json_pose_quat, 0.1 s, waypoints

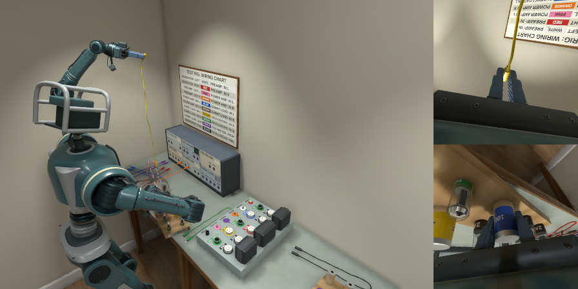R 325 10 851, 35 36 -87, -71 71 0, 34. L 439 222 1604, 79 -56 -23, 58 82 0, 10. Base. Camera -137 -1056 1779, 56 70 -44, 77 -64 -2
{"right": {"position": [0.325, 0.010, 0.851], "rotation": [0.239, -0.369, 0.893, 0.100], "gripper": 0.034}, "left": {"position": [0.439, 0.222, 1.604], "rotation": [0.590, 0.238, 0.749, -0.188], "gripper": 0.010}, "base": [0.000, 0.000, 0.000]}

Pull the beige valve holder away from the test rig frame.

{"right": {"position": [0.323, 0.010, 0.851], "rotation": [0.240, -0.367, 0.893, 0.100], "gripper": 0.029}, "left": {"position": [0.439, 0.223, 1.604], "gripper": 0.000}, "base": [-0.001, -0.001, 0.000]}
